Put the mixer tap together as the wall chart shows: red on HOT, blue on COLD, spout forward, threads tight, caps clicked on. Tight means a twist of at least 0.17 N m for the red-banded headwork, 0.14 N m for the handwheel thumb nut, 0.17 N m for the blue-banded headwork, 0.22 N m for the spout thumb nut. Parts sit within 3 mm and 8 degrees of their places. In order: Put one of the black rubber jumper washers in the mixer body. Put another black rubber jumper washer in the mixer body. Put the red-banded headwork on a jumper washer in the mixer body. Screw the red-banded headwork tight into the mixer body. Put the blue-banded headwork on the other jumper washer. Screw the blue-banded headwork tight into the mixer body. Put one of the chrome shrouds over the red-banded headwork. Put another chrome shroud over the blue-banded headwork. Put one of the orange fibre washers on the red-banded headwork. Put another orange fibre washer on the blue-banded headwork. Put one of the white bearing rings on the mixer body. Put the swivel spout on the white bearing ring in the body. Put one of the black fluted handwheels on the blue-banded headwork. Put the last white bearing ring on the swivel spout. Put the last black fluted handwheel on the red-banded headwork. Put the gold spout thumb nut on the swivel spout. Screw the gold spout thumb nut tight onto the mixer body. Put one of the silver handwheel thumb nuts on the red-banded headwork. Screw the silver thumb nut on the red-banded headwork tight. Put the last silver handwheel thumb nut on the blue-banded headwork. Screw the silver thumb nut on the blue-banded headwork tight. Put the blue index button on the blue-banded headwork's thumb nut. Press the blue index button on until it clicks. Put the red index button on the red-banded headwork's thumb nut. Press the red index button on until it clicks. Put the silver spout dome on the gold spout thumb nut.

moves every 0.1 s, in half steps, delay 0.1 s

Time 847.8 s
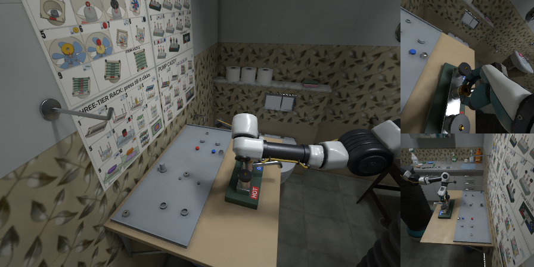C533 R546627399500600500560500580024t514527624i524565624m506566625r490543556l478541551e607585352

Rt502517495i498493498
Rt501508498i499497499m500495498
R501494496500496500500t500499500i500501500m500501500
R501494496500486500500t500498500i501502500m500502500
R502494497500474500500t500496500i500503500m500504500
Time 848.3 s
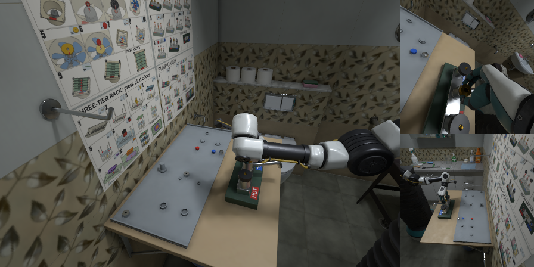C533 R546627399500600500558500581027t515526624i524567625m506568626r490543556l478541551e607585352

R502496497500452500500
R501498498502430501500
R503498500502408501500i500501500m500502500r500499502l500499501
R503496500500394500500
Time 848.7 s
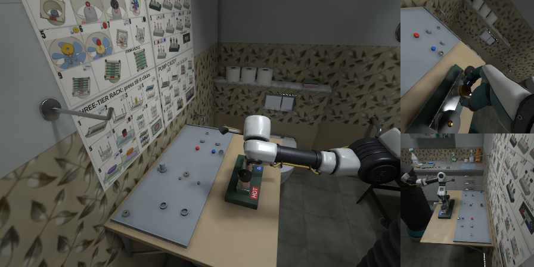C533 R545627398500600500521500598033t515522624i524570625m506571625r490543556l478541551e614591351

R503496500500388500500r500500503
R501496498502388501500i500501501r500500504l501499505
R501498498500390503500i500502501m501500500r500500504l501499504
R501498498499390502500r500500503
